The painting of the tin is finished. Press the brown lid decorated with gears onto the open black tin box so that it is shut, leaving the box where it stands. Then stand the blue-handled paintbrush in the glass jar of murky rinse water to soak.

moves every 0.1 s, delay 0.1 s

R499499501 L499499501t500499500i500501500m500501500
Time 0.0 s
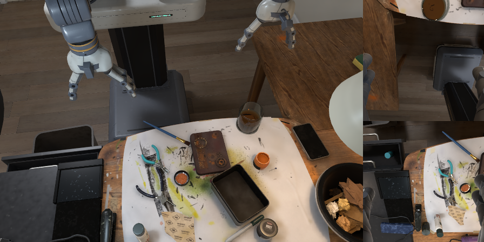C556 R447633360500600500599500511126t500425646i512574647m488574647e440580384 L556634404500600501401500489126t500575645i512426647m488426647e543581423

L496503496498500500500t500497501i500502501m500502501
L490510489496500499500t500490504i500508503m500508503
L483518481493500498500t500496501i500503501m500503501
L478525474490500498500t500490503i500508502m500508502
L475529471489500498500t500485503i500511503m500511503
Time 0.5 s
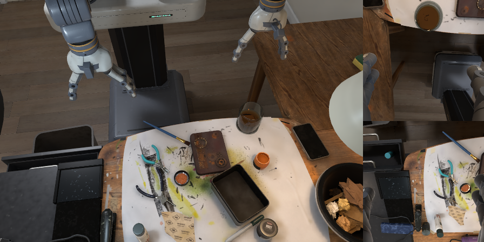C556 R447633360500600500599501511126t500425646i512574647m488574647e440580384 L550642396502600491401501489119t500568648i512432648m488432648e536588422

L474529469489500498500t500505498i500496498m500496498
L474529469488500497500t500502499i500499499m500499499
L474529469488500497500t500512496i500492497m500492497
L474530469488500498500
L474530469488500498500
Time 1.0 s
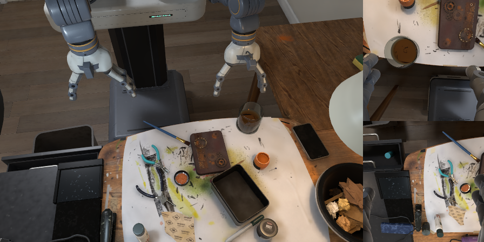C556 R447633360500600500599501511126t500425646i512574647m488574647e440580384 L537657380506596473401503489120t500569647i512432648m488432648e525600419

L474530469488500498500
L474530469488500498500
L475530470488500498500
L476530471489500498500
L480529476491500498500
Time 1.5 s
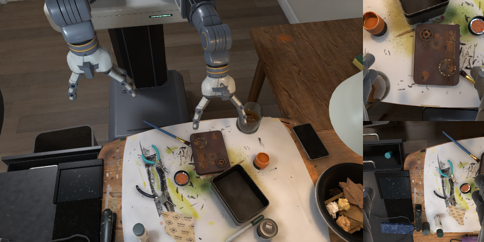C556 R447633360500600500599501511126t500425646i512574647m488574647e440580384 L522676361509587452401503488126t500572646i512429647m488429647e510621414

L486528484493500498500
L493525491
L497520497498500500500
L499513500
hold
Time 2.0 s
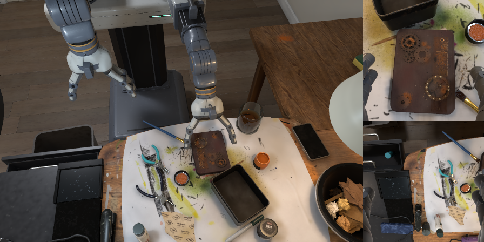C556 R447633360500600500599500511126t500425646i512574647m488574647e440580384 L518688356510584447401504487126t500572646i512429647m488429647e506631413

L500500501
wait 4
L499497501
hold
hold
hold
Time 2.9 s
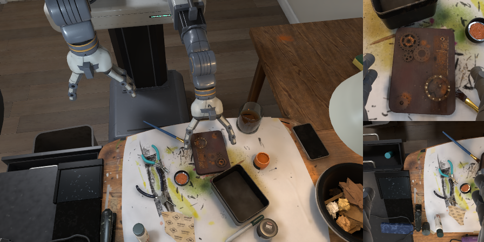C556 R447633360500600500599500511126t500425646i512574647m488574647e440580384 L518689356510584446401504487126t500572646i512429647m488429647e506632413

L500500501
L500502501
L500504501
L500504502
L500504502
L500504502
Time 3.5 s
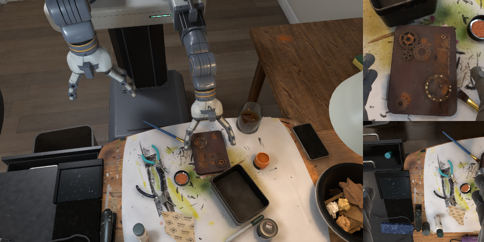C556 R447633360500600500599500511126t500425646i512574647m488574647e440580384 L518691357510584446401504487126t500572646i512429647m488429647e506634413

L499504501
L499504501
L500504501
L500504501
L500504501
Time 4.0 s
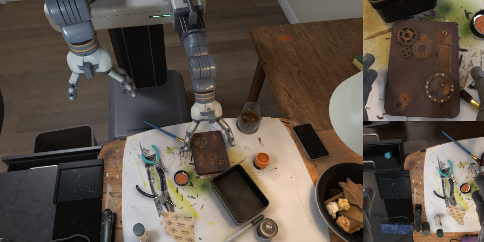C556 R447633360500600500599500511126t500425646i512574647m488574647e440580384 L518694357510584447401504487126t500572646i512429647m488429647e506636413

L499504501
L500505501
L500505501
L500504501
L499504500
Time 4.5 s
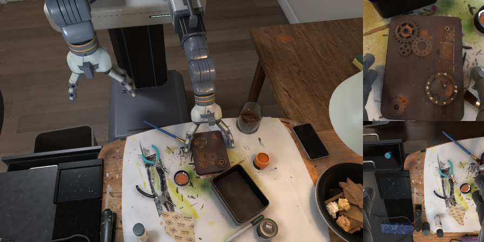C556 R447633360500600500599500511126t500425646i512574647m488574647e440580384 L518697357510584447401504487126t500572646i512429647m488429647e506639413

L499504500
L500498501
Lm500501500
hold
hold
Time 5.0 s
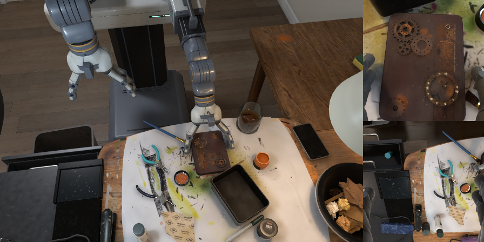C556 R447633360500600500599500511126t500425646i512574647m488574647e440580384 L518698357510584447401504487126t500572646i512429647m488429647e506639413

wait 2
Lt500498500i500502500m500502500
Lt500495500i500504500m500505500
hold
Lt500496500i500504500m500505500
Lt500497499i500504499m500505500
Lm500505500
Lt500498500i500504500m500506501
Lt500497500i500505500m500506500
Lt500496500i500505500m500506500
Li500505500m500506500
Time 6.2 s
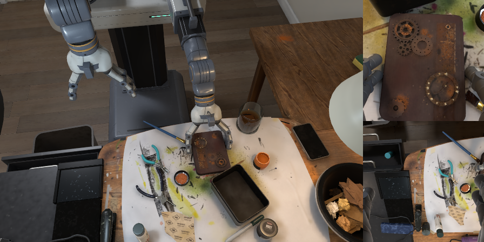C556 R447633360500600500599500511126t500425646i512574647m488574647e440580384 L518697357510584447401504487107t500563645i512441647m488439646e506639413

Lt500502500i500505500m500501501
Li500505500
Li500505500
Li500505500
Li500505500
Li500505500
Li500505500
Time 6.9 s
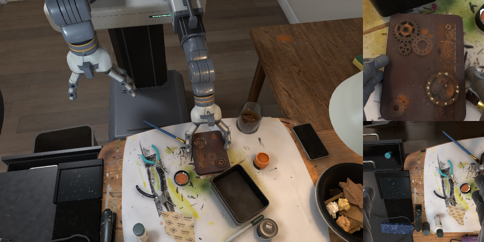C556 R446633360500600500599500511126t500425646i512574647m488574647e440580384 L518697357511584447401504487105t500565645i512449646m488439647e506639413

Lt500498500i500501500
Lt500485501i500508500m500509501
Lt500471502i500518500m500519502
Lt500460499i500530497m500530501
Lt500463499i500532497
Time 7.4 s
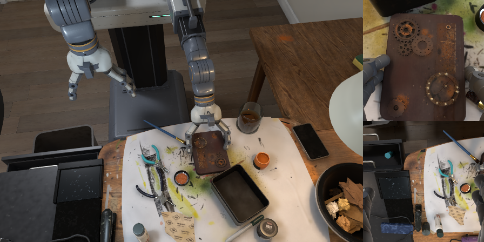C556 R446633360500600500599500511126t500425646i512574647m488574647e440580384 L518697357511584447401505487100t500561645i512449646m488440647e506639413

Lt500463498i500534496m500530500
hold
L499499500
L499490500
L500479500
L501467499
L502461497500499500500
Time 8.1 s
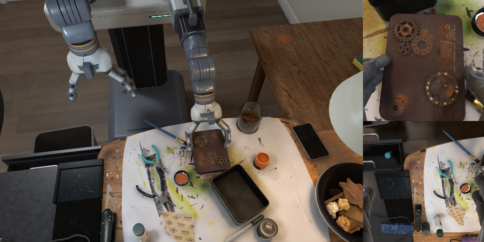C556 R447633360500600500599500511126t500425646i512574647m488574647e440580384 L518693357510584447401504487099t500561646i512449647m488441647e506636413

L506467488500495500500
L510478476499492500500
L515488465499490500500
L518495459500488500500
L519497456500487500500
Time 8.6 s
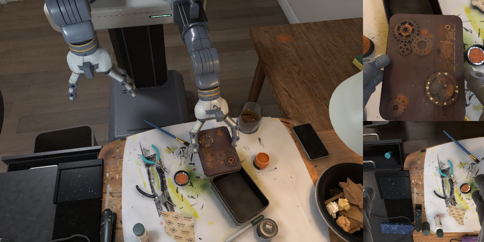C556 R446633360500600500599500511126t500425646i512574647m488574647e440580384 L522680347516584448403504477099t500561646i512449647m488441647e507625403

L519498457500487500500
L518498459499487500500
L517499462499488499500
L512502474499492499500
L506505487500496500500
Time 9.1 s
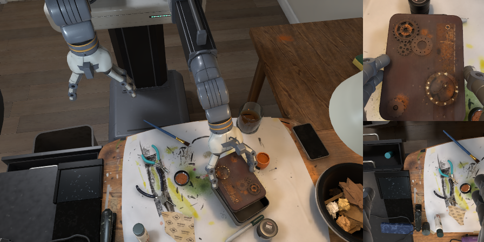C556 R447633360500600500599501511126t500425646i512574647m488574647e440580384 L532680324528584453411504454099t500561646i512449647m488441647e511625376

L502504496
hold
L499499501499500499500
hold
hold
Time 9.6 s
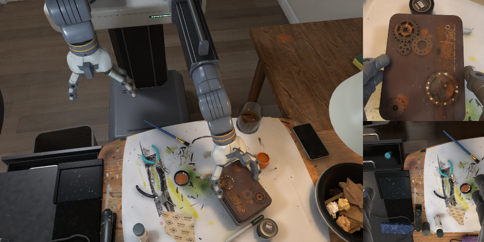C556 R447633360500600500599500511126t500425646i512574647m488574647e440580384 L534682320530584454413504451099t500561646i512449647m488441647e511627372

hold
L500499501
L501502501
L501503502499500500500
L501503502
L500503501
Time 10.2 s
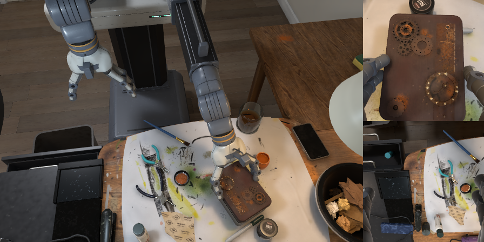C556 R447633360500600500599500511126t500425646i512574647m488574647e440580384 L534683320530583453413504451099t500561646i512449647m488441647e511629373

L500504501
L500504501
L500503501
L499503501
L499504501
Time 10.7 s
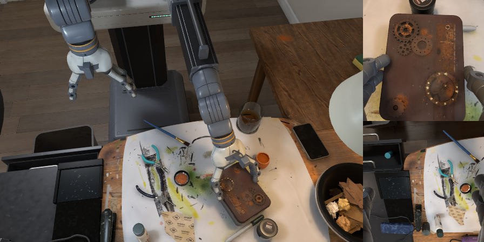C556 R447633360500600500599500511126t500425646i512574647m488574647e440580384 L534686320530583453413504451099t500561646i512449647m488441647e511632373

L500504501
L500503501
L500504501
L500498501
hold
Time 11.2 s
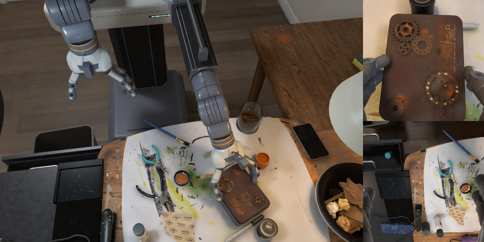C556 R446633361500600500599500511126t500425646i512574647m488574647e440580384 L534688320531583453413504451099t500561646i512449646m488441647e511633372

hold
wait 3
L499499501
L499501501
L500504501
L500506501
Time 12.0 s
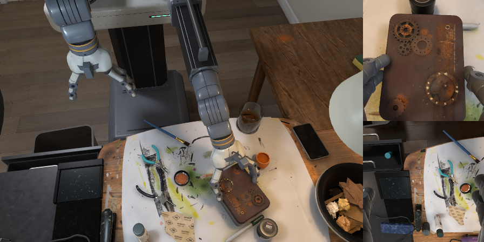C556 R446633361500600500599500511126t500425646i512574647m488574647e440580384 L534688320530583453413504451099t500561646i512449646m488441647e511633373

L500508501
L500509500
L500511501
L500500500500500500500t500462498i500531497
hold
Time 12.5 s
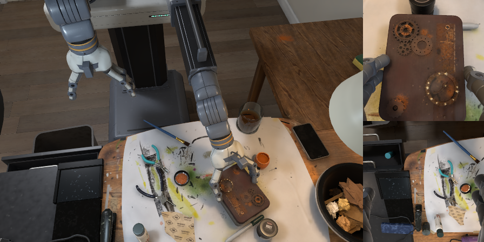C556 R446633361500600500599500511126t500425646i512574647m488574647e440580384 L534688320531582453413505451099t500561646i512449647m488441647e511634373

L501500500500500501500
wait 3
Lt500466499i500525498m500523501
Lt500467500i500523499m500521502
Lt500481503i500513502m500511503
Lt500500503i500498503m500500503
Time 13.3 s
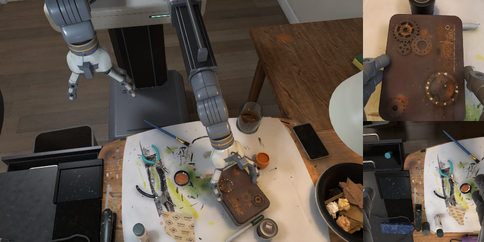C556 R446633360500600500599500511126t500425646i512574647m488574647e440580384 L534688320531583453413505451099t500560646i512448647m488440647e511633373

Lt500511501i500481501m500494502
Lt500512499i500482499m500489499
Lt500510498i500485498
Lt500505499i500492498m500493498
Lt500504499m500496499
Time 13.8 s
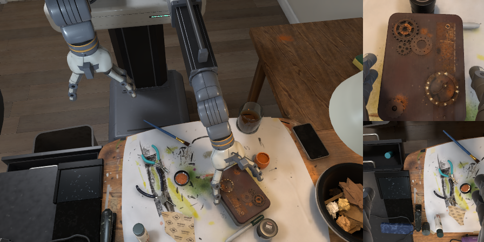C556 R447633360500600500599500511126t500425646i512574647m488574647e440580384 L534688320531583453413504451126t500572646i512429647m488428647e511634373

Lt500503499
Lt500501500i500501500m500501500
R495499500 L499490501500500501500t500491500i500509500m500510500
R487499499 L499478502t500488500i500512500m500512500
R480499499 L493472507501498501500t500489500i500511500m500511500
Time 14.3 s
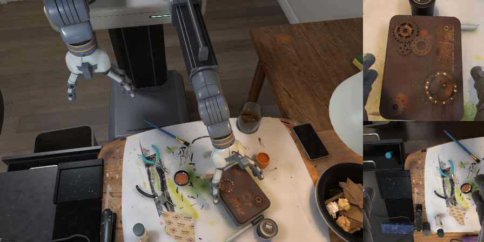C556 R445633360500600500599501511126t500425646i512574647m488574647e439580384 L534686320530583453413504451120t500570646i512432647m488432647e511632373

R475498498 L485473514503496502500t500492499i500510499m500511499
R477498498 L475480523506495505500t500493500i500511500m500511500
R483499499 L468491531507493507500t500494500i500511500m500512500
R491499500 L463497535508491507500t500494500i500512500m500512499
R496499500 L461498537509491507500t500493500i500512496m500512495
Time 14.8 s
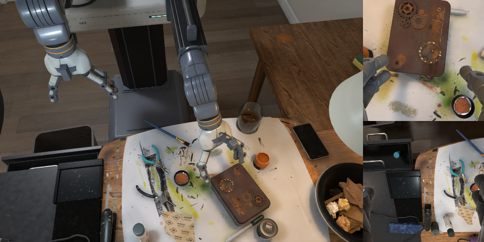C556 R435633359500600500599500511126t500425646i512574647m488574647e430580383 L523677332528589463418502443091t500557646i512449647m488450647e504621378

L461499537509491507500t500492500i500512492m500512490
L462499536509491508500t500492500i500513485m500513486
L462499536509490508500t500491497i500511488m500511489
L461499536509490508500t500491493i500510492m500511493
L461499537509491508500t500491490i500510497m500510498
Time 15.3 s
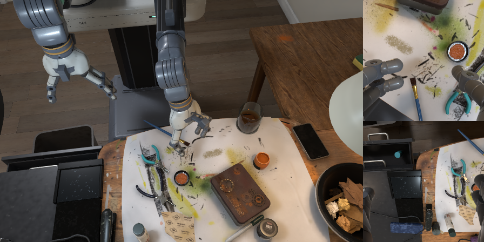C556 R434633359500600500599501511126t500425646i512574647m488574647e429580383 L502677352520596482429502430058t500545645i512469632m488470632e491617387

L462499536509491508500t500488486i500506499m500506499
L462500536509491508500t500489490i500506500m500505500
L463502535508491508500t500491494i500504500m500504500
L469506530507493506500t500494498
L477512522506495505500t500495500
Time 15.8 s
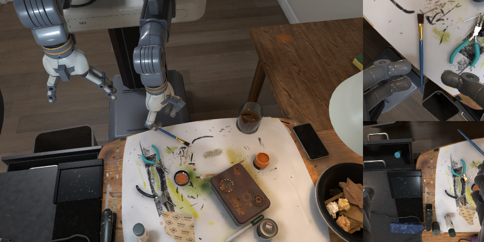C556 R434633359499600500599501511126t500425646i512574647m488574647e429580383 L482677372509600500441505419033t500529630i512478631m488479631e480615396

L485517514504496504500t500493500
L490521509502497502500t500496499i500502499m500501499
L494525506501499501500t500494498i500504498m500503498
L498529503501500501500t500500499i500501499m500501499
L500528501t500498499i500503499m500502499
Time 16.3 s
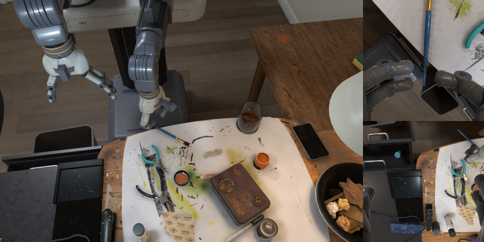C556 R434633359500600500599500511126t500425646i512574647m488574647e429580383 L476689378504600505445507417022t500521628i512481630m488481630e476624399

L500523500t500500501i500498501m500498501
L500514501t500500501
L500505501
hold
hold
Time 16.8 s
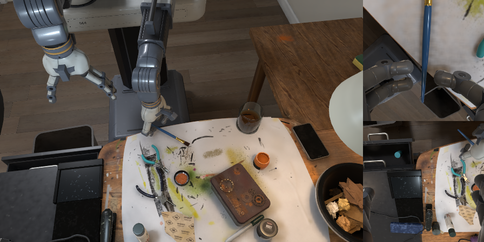C556 R434633359500600500599501511126t500425646i512574647m488574647e429580383 L476698378504600506445507417024t500521629i512480630m488480630e476632399

hold
hold
R500498502
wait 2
R500498501
L500501501
L500503501
L499504500
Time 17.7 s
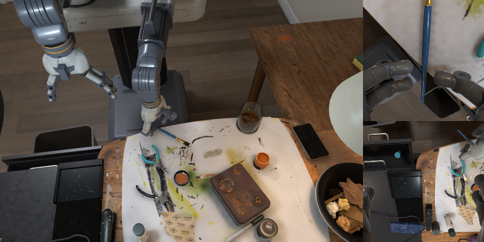C556 R434633359500600500599501511126t500425646i512574647m488574647e429579383 L476699378504600506445507417024t500521629i512480630m488480630e476633399

L499504500
L500504501
L500505501
L500505501
L500504500
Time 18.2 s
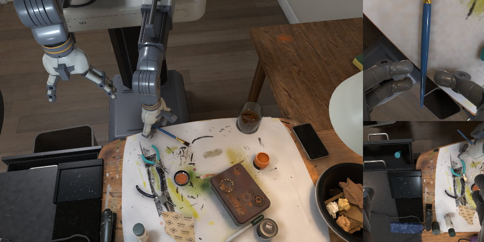C556 R434633359500600500599501511126t500425646i512574647m488574647e429579383 L476702378504600506445507417024t500521629i512480630m488480630e476636399

L500499501
L500498501
Lt500501501
hold
Lt500501501
hold
Lt500500501i500501500m500501500
Lt500495500i500505500m500505500
hold
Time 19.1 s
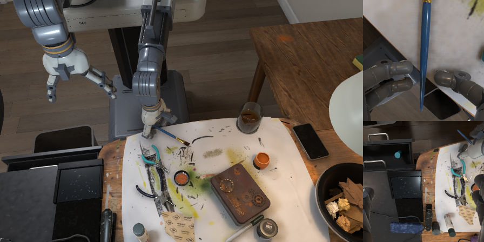C556 R434633359500600500599501511126t500425646i512574647m488574647e429579383 L476702378504600506445507417024t500521629i512480630m488480630e476635399

Li500505500m500505500
Lt500497500i500505500m500505500
Li500505500m500505500
Lt500497500i500505500m500505500
Lt500497500i500505500m500505500
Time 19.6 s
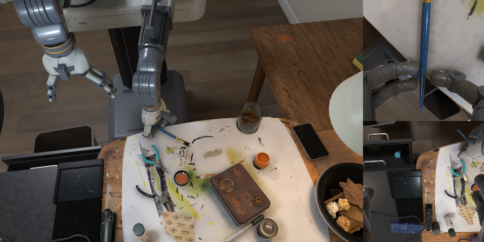C556 R434633359500600500599501511126t500425646i512574647m488574647e429579383 L476702378504600506445507417011t500515629i512487631m488487630e476635398

Lt500496500i500505500m500505500
Lt500496500i500505500m500505500
Lt500496500i500505500m500505500
Lt500500499i500501499m500501499
Lt500498498i500502498m500501498
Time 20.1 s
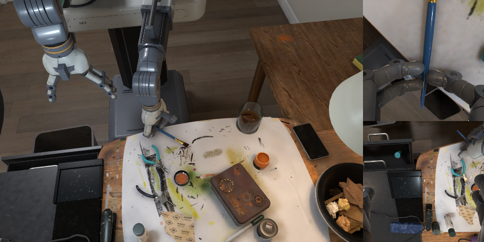C556 R434633359500600500599500511126t500425646i512574647m488574647e429579383 L476702378504600506445507417002t500512630i512493631m488493631e476635398

hold
Lt500496498i500503498m500503499
L500496501
L500492501i500503499
L500484501t500496498
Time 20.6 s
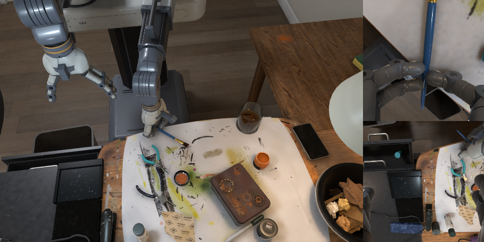C556 R434633359500600500599501511126t500425646i512574647m488574647e429580383 L476702378504600506445507417002t500512629i512493630m488493631e476635399

L500476501i500504498m500504498
L506470500501498503500
L514465500502494507500t500495497
L521464500503491510500
L526466500503490512500
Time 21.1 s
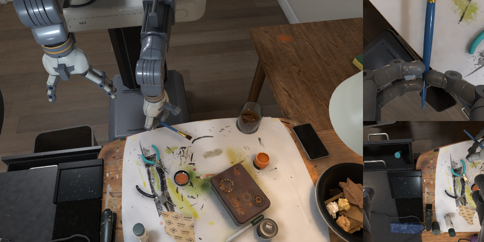C556 R434633359500600500599500511126t500425646i512574647m488574647e429579383 L479687378497600508450505414001t500512629i512493631m488493631e485622397

L528469500503489513500
L528471500502489513500
L527474500502489513500
L527475500501489514500
L527477500501488514500
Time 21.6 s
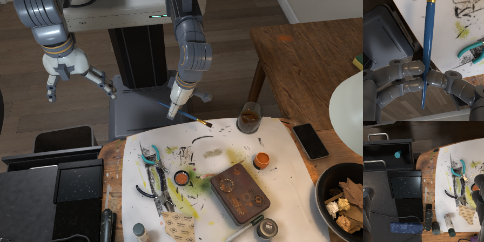C556 R434633359500600500599500511126t500425646i512574647m488574647e429579383 L492672377473596509466500406001t500511629i512493631m488493631e504613396

L527478501501488513500
L526480501500488513500
L526481501499488513500
L526482501499488513500
L526484501498489513500
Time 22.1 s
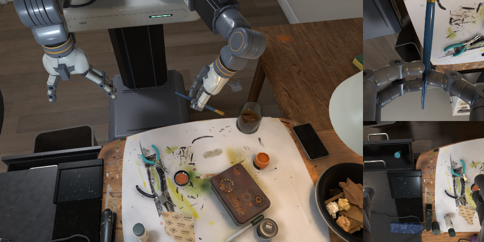C556 R434633359500600500599500511126t500425646i512574647m488574647e429579383 L507660376447585500491494401001t500511629i512493631m488493631e532609400

L526485501498488513500
L526486502498488513500
L525487502497488513500
L525489502496488513500
L525490501496488512500
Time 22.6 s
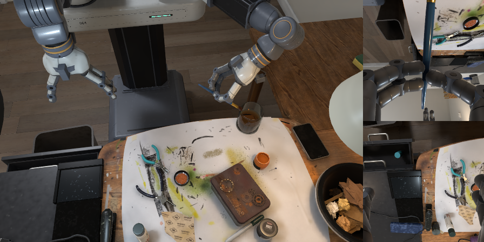C556 R434633359500600500599500511126t500425646i512574647m488574647e429579383 L521652376429569482516491402001t500511629i512493631m488493631e552611408

L524490501496487512500
L523491502496488512500i500505498m500505497
L522492502496489511500
L518494501496490509500
L512495501497493506500
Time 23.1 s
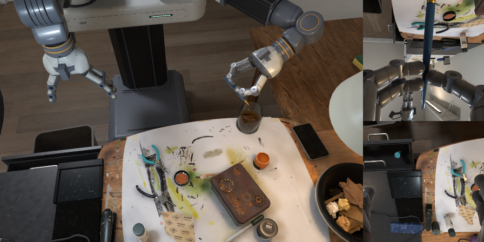C556 R434633359500600500599501511126t500425646i512574647m488574647e429579383 L533648375423552464537491408001t500512629i512493631m488494631e563615416

L507496501499496503500
hold
hold
L499499501499500500500
hold
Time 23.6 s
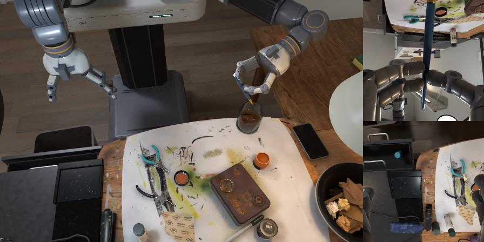C556 R434633359499600500599501511126t500425646i512574647m488574647e429579383 L537647375423546457544491411001t500512629i512493631m488494631e567617419

L500501501
L501510501
L502520502
L504528503
L505533503
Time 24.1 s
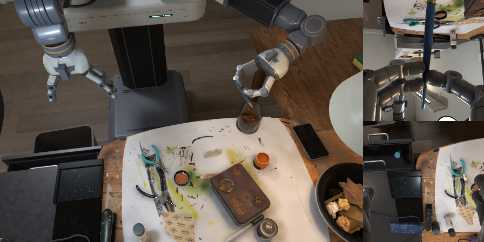C556 R434633359499600500599501511126t500425646i512574647m488574647e429579383 L537652375423546457544491411001t500512629i512493631m488494631e567621419

L505534502
L504531502
L503524503
L502517502
L502512501
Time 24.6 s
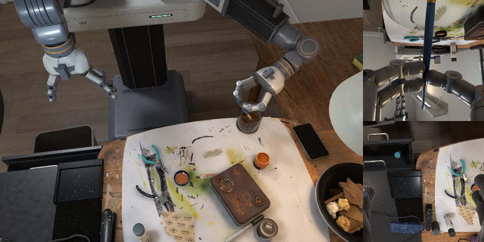C556 R434633359499600500599501511126t500425646i512574647m488574647e429579383 L540669376422546457544491411001t500512629i512493631m488494631e570636420

L501509501
hold
hold
hold
L500499501t500495498
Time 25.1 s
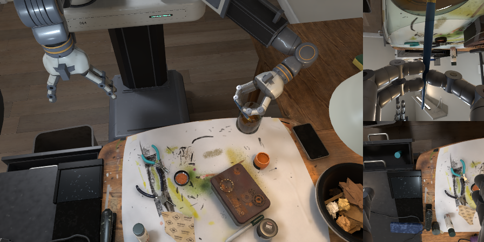C556 R434633359499600500599501511126t500425646i512574647m488574647e429579383 L540673376423546457544491411001t500512629i512493631m488494631e570639420

Lt500498499i500502499m500502499
L501498502t500501500i500499500m500499500
Lt500502500i500498500m500498500
L502496502t500503500i500497500m500497500
L506488505t500506500i500492500m500492500
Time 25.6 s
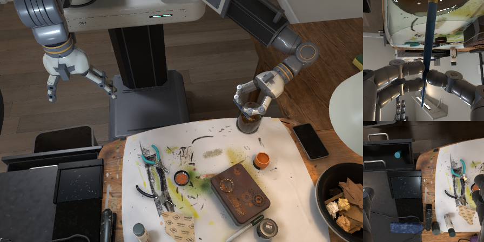C556 R434633359499600500599501511126t500425646i512574647m488574647e429579383 L541673377423546457544491411003t500513630i512492631m488492631e571639420

L513479509t500513500i500484500m500484500
L519470512t500519502i500478500m500478500
L524465515t500519508i500474511m500474511
L524463516t500520514i500481513m500481513
L523465515t500513512
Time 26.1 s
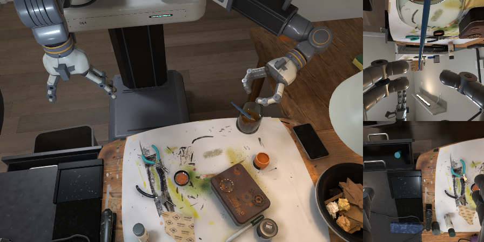C556 R434633359499600500599501511126t500425646i512574647m488574647e429580383 L549661381423546457544490411043t500531632i512471634m488471633e578629424

L517472511i500494505m500494505
L511481508
L505490504
hold
hold
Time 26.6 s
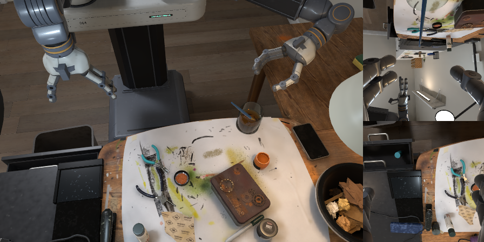C556 R434633359499600500599501511126t500425646i512574647m488574647e429579383 L558649386423546457544491411070t500544645i512457645m488457645e585619427

hold
hold
hold
hold
L499499501
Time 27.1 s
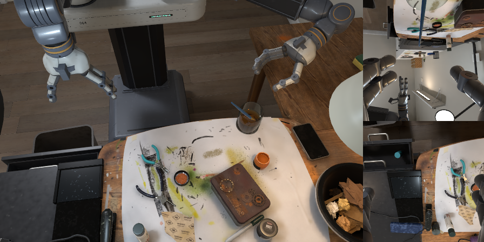C556 R434633359499600500599501511126t500425646i512574647m488574647e429579383 L558649386423546457544491411070t500544645i512457645m488457645e585619427

hold
hold
hold
hold
hold
